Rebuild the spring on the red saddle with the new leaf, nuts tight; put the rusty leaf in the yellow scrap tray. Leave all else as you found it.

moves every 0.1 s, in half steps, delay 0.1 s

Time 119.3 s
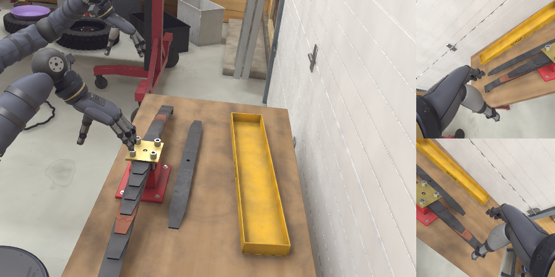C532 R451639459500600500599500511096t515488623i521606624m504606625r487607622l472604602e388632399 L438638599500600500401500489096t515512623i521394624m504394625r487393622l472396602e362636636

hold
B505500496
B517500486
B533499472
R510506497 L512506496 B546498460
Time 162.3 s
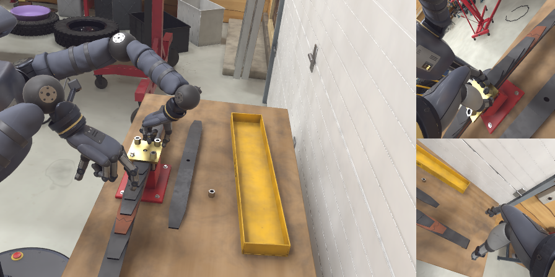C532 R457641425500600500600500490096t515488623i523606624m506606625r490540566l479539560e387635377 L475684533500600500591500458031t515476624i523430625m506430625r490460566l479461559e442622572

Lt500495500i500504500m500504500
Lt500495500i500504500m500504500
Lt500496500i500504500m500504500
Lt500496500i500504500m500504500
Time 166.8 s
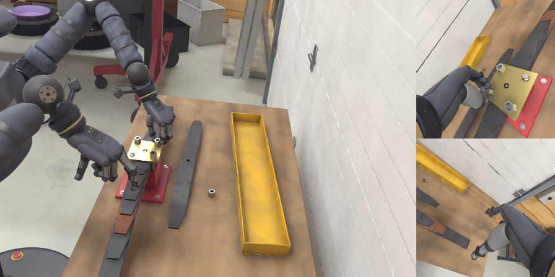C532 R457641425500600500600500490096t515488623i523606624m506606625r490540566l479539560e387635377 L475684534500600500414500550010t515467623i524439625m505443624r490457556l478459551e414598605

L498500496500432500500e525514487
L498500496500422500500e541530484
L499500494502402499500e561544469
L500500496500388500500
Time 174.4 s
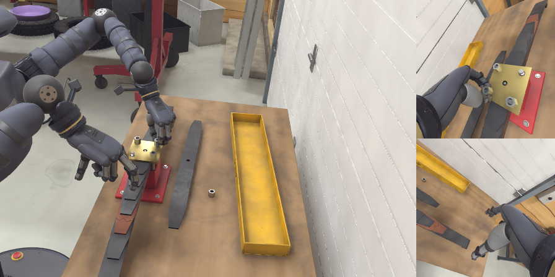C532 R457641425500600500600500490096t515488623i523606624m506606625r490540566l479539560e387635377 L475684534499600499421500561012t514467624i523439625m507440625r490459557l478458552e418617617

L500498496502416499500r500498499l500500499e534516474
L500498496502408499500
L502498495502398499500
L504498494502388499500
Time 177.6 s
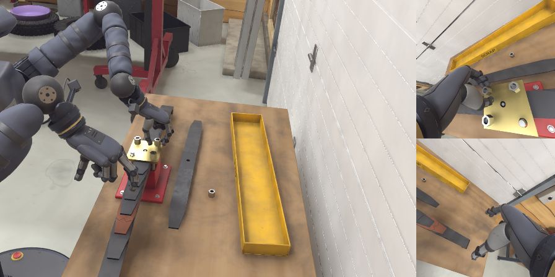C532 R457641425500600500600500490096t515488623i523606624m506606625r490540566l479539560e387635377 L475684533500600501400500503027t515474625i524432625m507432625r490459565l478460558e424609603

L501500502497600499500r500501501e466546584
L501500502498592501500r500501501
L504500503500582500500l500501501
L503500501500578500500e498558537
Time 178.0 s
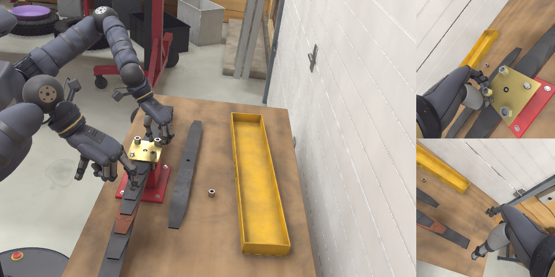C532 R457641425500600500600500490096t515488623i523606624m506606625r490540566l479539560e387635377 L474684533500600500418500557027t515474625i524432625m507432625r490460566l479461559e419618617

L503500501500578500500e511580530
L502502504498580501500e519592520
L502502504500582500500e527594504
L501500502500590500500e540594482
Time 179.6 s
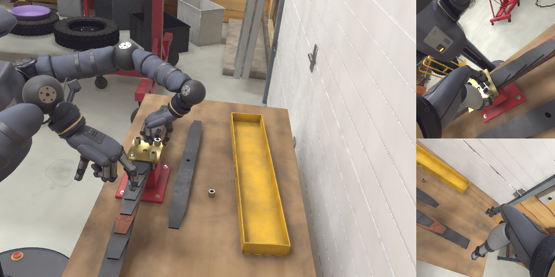C532 R457641425500600500600500490096t515488623i523606624m506606625r490540566l479539560e387635377 L475684533500600500599500486027t515474625i524432625m507432625r490460566l478461560e444633579

hold
hold
L500500500500494500500t500494500i500505500m500505500
L500500500500490500500
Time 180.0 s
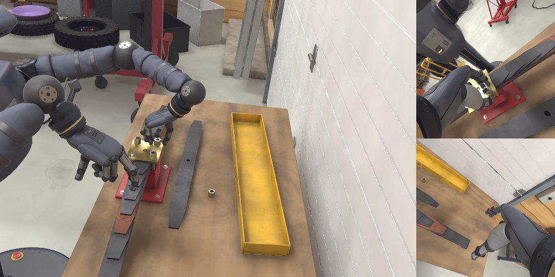C532 R457641425500600500600500490096t515488623i523606624m506606625r490540566l479539560e387635377 L475684533500600500599500487025t515473625i524433625m507433625r490460566l478461560e444633579

L500500500500488500500t500494500i500505500m500505500
L500500500499488498500t500495500i500505500m500505500
L498500501500488500500t500495500i500505500m500505500
L498500501500488500500t500498500i500501500m500501500
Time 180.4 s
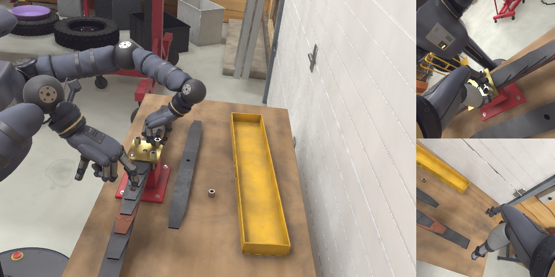C532 R457641425500600500600500490096t515488623i523606624m506606625r490540566l479539560e387635377 L475684533500600500600500496015t515469625i524439626m507439626r490460566l478461560e444633581

L501502502500478500500t501491497i499503499m500502499r500500499l500499499
L501502502500462500500t502483494i498506497m499505497r500500497l501500497e494496523
L499500503500432500500t503478492i498510497m499509496l501499497
L499500503500404500500i498510497r500500497e474494576
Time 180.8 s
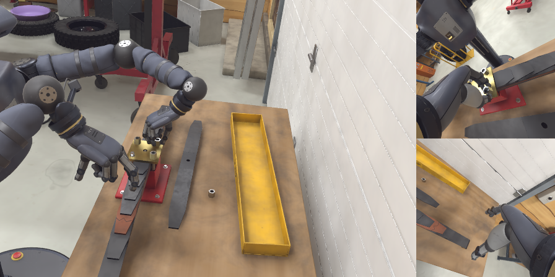C532 R458641425500600500600500490096t515488623i523606624m506606625r490540566l479539560e387635377 L475684533500600500597500525012t514466624i524439625m506440625r490460563l479461557e443633587

L498498501500392500500i498511497r500500497l501500498
L498498501500390500500i498511496l500500498e454492595
L498498501499388498500r500500497l500500498e445484595
L498498501499388498500
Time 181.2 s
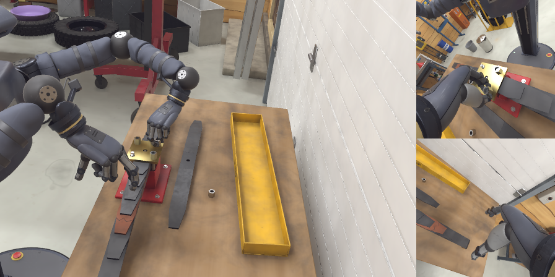C532 R458641425500600500600500490096t515488623i523606624m506606625r490540566l479539560e387635377 L475684533500600501550499587011t514466624i523439625m506441625r490460560l479460555e434631605

L498498501499390498500r500499497l500499498e437470575
L497500499497392499500
L497498499497402499500e446446534
L499498498497414499500t504480493r499499498l500499498
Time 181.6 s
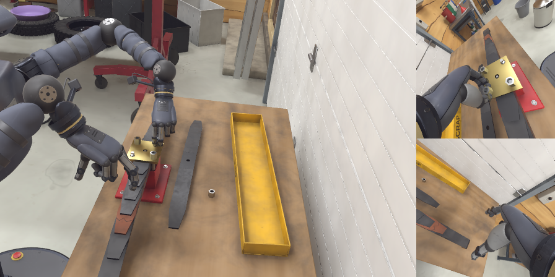C532 R457641425500600500600500490096t515488623i523606624m506606625r490540566l479539560e387635377 L475684533500600500475500597011t514466624i523439625m506441625r490459558l479459553e422623617

L498498496500422500500e466420486
L498498496500430500500
L498500496500436500500r500498499
L499498498502438499500e481422445
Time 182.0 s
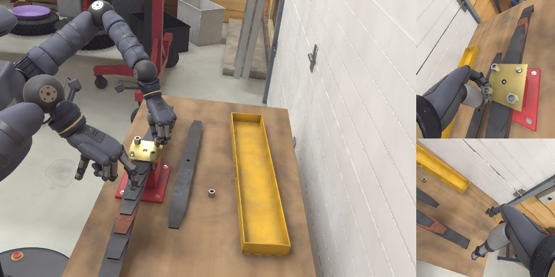C532 R457641425500600500600500490096t515488623i523606624m506606625r490540566l479539560e387635377 L475684533500600499430500571011t514466624i523439625m506441625r490458556l478459551e415606612

L498498496502436499500e492448453
L500500496500432500500e507482470
L501500497500430500500e521506480
L501500497502424499500e538520478
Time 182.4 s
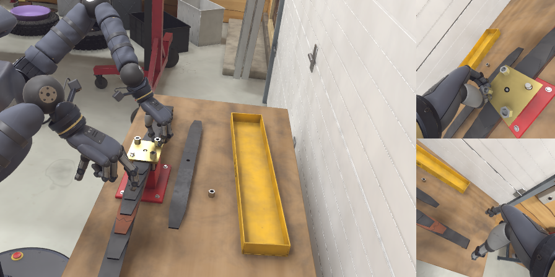C532 R457640425500600500600500490096t515488623i523606624m506606625r490540566l479539560e387635377 L474684533500600499403500524011t514466624i523439625m506441625r490457556l478459551e416601605

L502500495503408501500e556534465
L503498496503394501500e562530442
L503498496500388500500
L503500496502388499500
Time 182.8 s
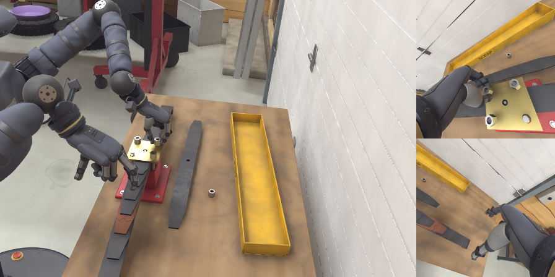C532 R457641425500600500600500490096t515488623i523606624m506606625r490540566l479539560e387635377 L474684533500600499408499460011t514467624i523439625m506441625r490457556l478459551e427605595

L503498496503388501500e535492397
L504498498503388501500
L504500498503388501500
L504498498501398502500e525518434
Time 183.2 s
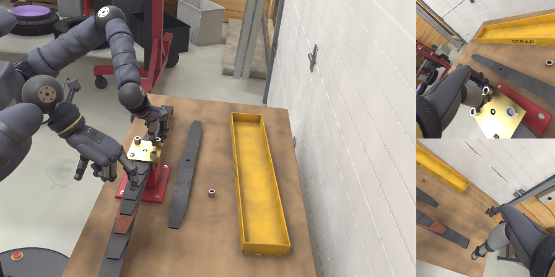C532 R457641425500600500600500490096t515488623i523606624m506606625r490540566l479539560e387635377 L474684533500600500465500406011t514466624i523439625m506441625r490457556l478459551e434606576

L504498498501420502500
L502498499500448500500
L502498499500474500500t506480493
hold
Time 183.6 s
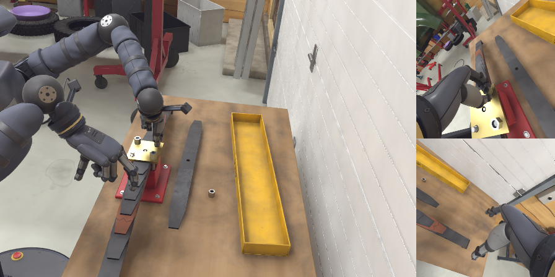C532 R457641425500600500600500490096t515488623i523606624m506606625r490540566l479539560e387635377 L475683533501600500506499400011t514466624i523439625m506441625r490457556l478459551e436608570

hold
L503500501501506502500t504483494i499509497m500506497
L503500501501512502500t501494498i500503499m500502499
L503498501501518502500t500501500i500499500m500499500
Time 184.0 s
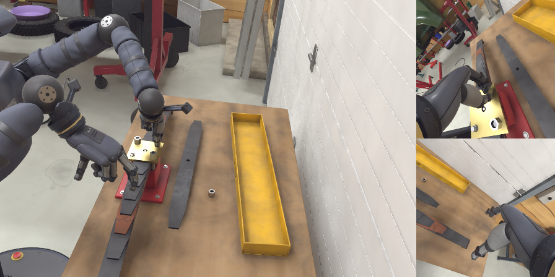C532 R457641425500600500600500490096t515488623i523606624m506606625r490540566l479539560e387635377 L475684533500600500503500400012t515467624i524439625m506441625r490457556l478459551e436608570

L503498501500526500500t500502500i500498500m500498500
L502500499500544500500t500503500i500497500m500496500
L500500500500562500500t500503500i500496500m500496500
L498500501501584502500t500505500i500496500m500494500r500501502l501502502e479482547
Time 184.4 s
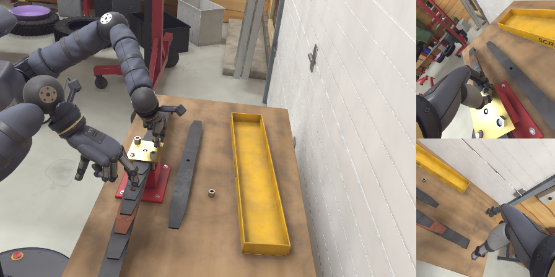C532 R457641425500600500600500490096t515488623i523606624m506606625r490540566l479539560e387635377 L475684533500600500465500406021t514471625i524435625m506436625r490457556l478459551e434606575

L498500501501600502500m501495500r500502506l501502506
L498498501500608500500t501502500m501497500r500502504
L498498501500610500500i500499500r500503504l500501503e468504597
L498500501500610500500r500502503l500500502
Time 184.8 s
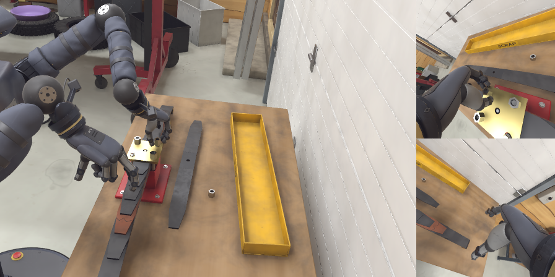C532 R457641425500600500600500490096t515488623i523606624m506606625r490540566l479539560e387635377 L475683533500600500413500450026t515474625i524433625m507432625r490460561l479461556e428605591

L498500501500608500500r500501503l500500502e463530604
L499500503498604501500r500500502
L499500503498600501500r500500502l500500502e465542585
L501500502498592501500
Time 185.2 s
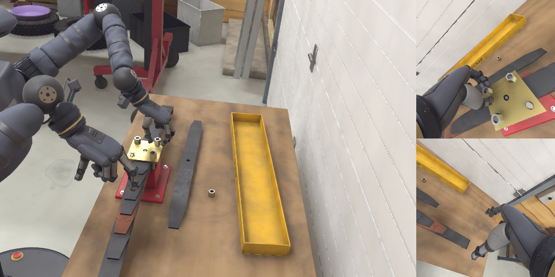C532 R457641425500600500600500490096t515488623i523606624m506606625r490540566l479539560e387635377 L474683533499600500403499525027t515474625i524432625m507432625r490461564l478461559e421612611

L504500503499582498500r500499501
L503500501499576498500r500499501
L503502501500576500500e505568531
L503500501500578500500e517590525
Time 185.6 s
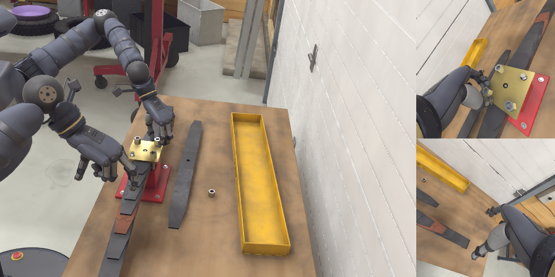C532 R457641425500600500600500490096t515488623i523606624m506606625r490540566l479539560e387635377 L475683533500600500433500574027t515474625i524432625m507432625r490460566l478461560e419623620

L502502504500582500500e526598511
L501500502500588500500e534586492
L501502502500596500500
L502500499500604500500
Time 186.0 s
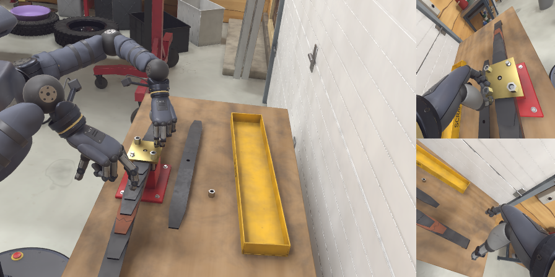C532 R457641425500600500600500490096t515488623i523606624m506606625r490540566l479539560e387635377 L475684534500600500490500599027t515474625i524432625m507432625r490460566l478461560e426640619

L501500497500610500500
L501500497500612500500
L501500497500608500500e554504412
L499500498500590500500e540488424
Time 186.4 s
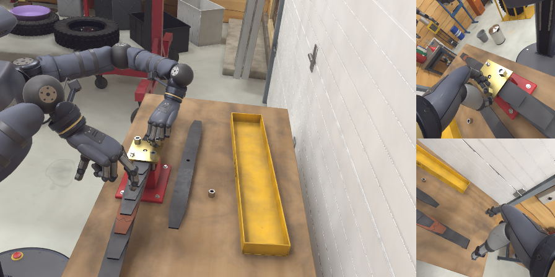C532 R458641425500600500600500490096t515488623i523606624m506606625r490540566l479539560e387635377 L475684533499600499570501571027t515474625i524432625m507432625r490460566l478461560e438644603

L500498500502568499500
L500498500502538499500
L500500500502514499500
hold
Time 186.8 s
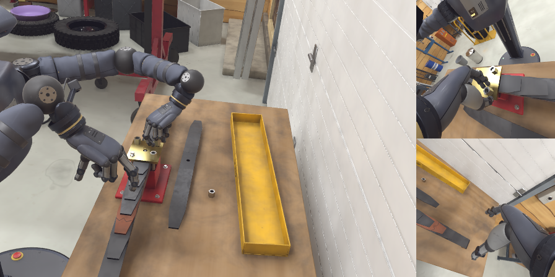C532 R457641425500600500600500490096t515488623i523606624m506606625r490540566l479539560e387635377 L475683533499600500585501553027t515474625i524432625m507432625r490460566l478461560e441643595

hold
L500500500502494499500t500496500i500503500m500503500
L500500500500490500500t500494500i500505500m500504500
L500500500500488500500i500505500m500504500
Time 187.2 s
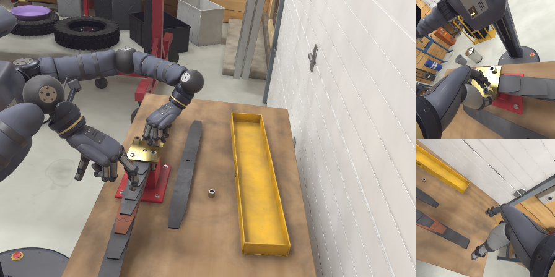C532 R457641425500600500600500490096t515488623i523606624m506606625r490540566l479539560e387635377 L475683533500600500583500556021t515471625i524435625m507434625r490460566l478461560e441643595

L499500503500488500500t500495500i500505500m500504500
L498500501500488500500t500500499i500505500m500504500
L500500500500486500500i500501500m500504501
L500500500500476500500m500505500e490496521
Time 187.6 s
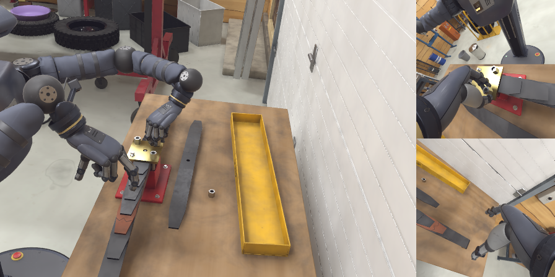C532 R457641425500600500600500490096t515488623i523606624m506606625r490540566l479539560e387635377 L475683533500600500578500563016t514470624i524439626m507439625r490460566l478461560e440643598

L500500500500462500500m500505500
L499498503499430498500t501494499i499505499m499503498l501500499e465490563
L499500503499398498500t502486497i499508498m499505497r500500497l501500497
L499498503500386500500t502479493i498511496m499508495
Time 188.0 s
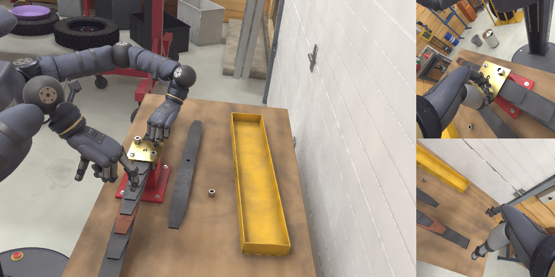C532 R458641425500600500600500490096t515488623i523606624m506606625r490540566l479539560e387635377 L475684533500600501539499592014t515469624i524439626m506440625r490460565l479461558e433642610

L499498503500386500500i498511496r500500497e441476570
L498498501499396498500t502482494i498511496m500511495r500500497l501500498e445458555
L500496500499406498500l501499498
L500498500497414499500r500500497l500499498
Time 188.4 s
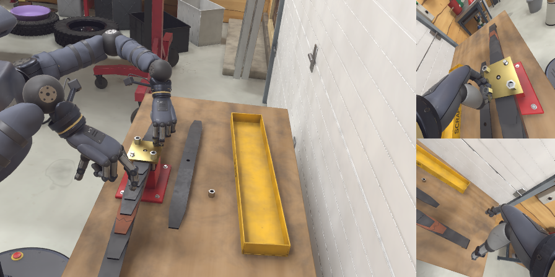C532 R457641425500600500600500490096t515488623i523606624m506606625r490540566l479539560e387635377 L475684533499600501465499594012t514467624i524440625m507440625r490460561l479461555e423635621

L500498500499416498500r500500497l500500498
L497498499500418500500e493462495
L499498498500416500500i498510497r500499498l500499498e502452481
L499498498500414500500
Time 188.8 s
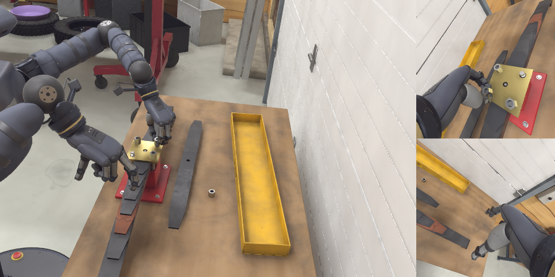C532 R458641425500600500600500490096t515488623i523606624m506606625r490540566l479539560e387635377 L475684533500600500418500557012t514468624i524441625m507440625r491460558l479460553e421627620

L499498498500412500500e524456454
L499498498500404500500r499499499l500499499
L499498498500392500500e543454413
L499498498501384502500
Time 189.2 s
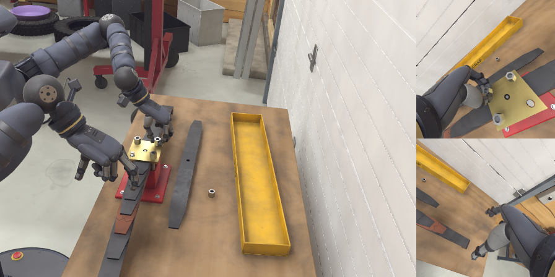C532 R457641425500600500600500490096t515488623i523606624m506606625r490540566l479539560e387635377 L475683533500600499400500491012t514468624i524441625m507440625r490459557l478458552e427619608

L499498498503380501500r500499499l500500499e547468389
L501498497503378501500
L501498497503380501500e535492397
L499498498501380502500e520480398
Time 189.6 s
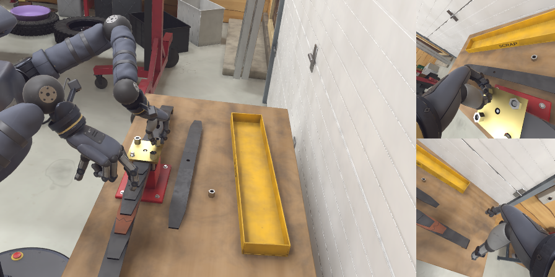C532 R457641425500600500600500490096t515488623i523606624m506606625r490540566l479539560e387635377 L475683533500600500443500418012t513468624i524442625m507440625r490458556l478458551e436615586

L499498498501380502500e508472404
L499498498501394502500t504481494r500499499e503482422
L499498498501418502500e502490445
L499498498498448501500
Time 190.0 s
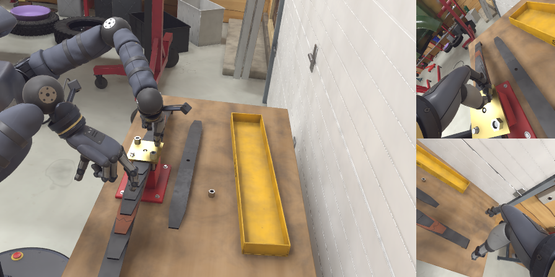C532 R457641425500600500600500490096t515488623i523606624m506606625r490540566l479539560e387635377 L475683533500600501514500401012t514468624i524441625m507440625r490457556l478458551e437611570

L499496498498478501500
L500492500
L499486498t503484495i499508497m499509496
L499484498500500500500t502487496i499506498m499507497
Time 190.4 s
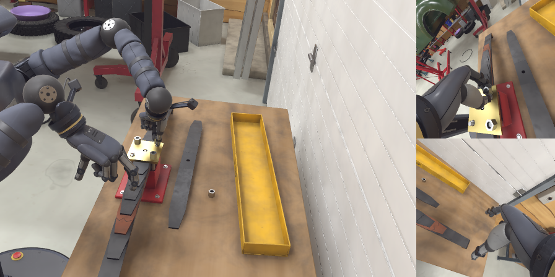C532 R457641425500600500600500490096t515488623i523606624m506606625r490540566l479539560e387635377 L475681533500600500524500403012t515468624i524441625m507440625r490457556l478458551e437610569

L500486500
L500492500
L500496500
hold
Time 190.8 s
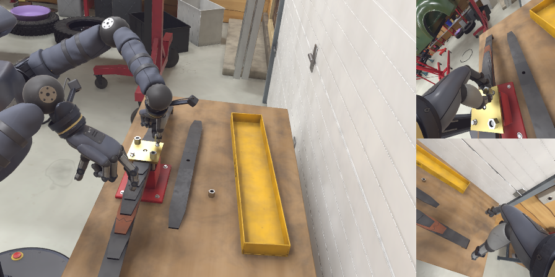C532 R457641425500600500600500490096t515488623i523606624m506606625r490540566l479539560e387635377 L475680533500600500524500403012t515468624i524441626m506440625r490457556l478458551e437609569

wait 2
L509494491500518500500t501489497m500506497
L520490477500540500500t501491498i499505499m500506498
L534492456500568500500t501492498i499504499m500505498e496492475
L548498435500590500500t501493498e496494471
